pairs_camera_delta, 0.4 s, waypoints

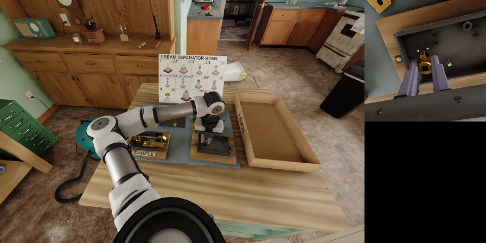R 110 88 651, 0 68 73, 99 10 -10, 19. Base. Camera 608, 0 -69 -73

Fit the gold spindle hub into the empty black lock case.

position x=-1 y=+6 z=+7 grip=-19 | base forward=+0 left=+0 turn_left=+0.0
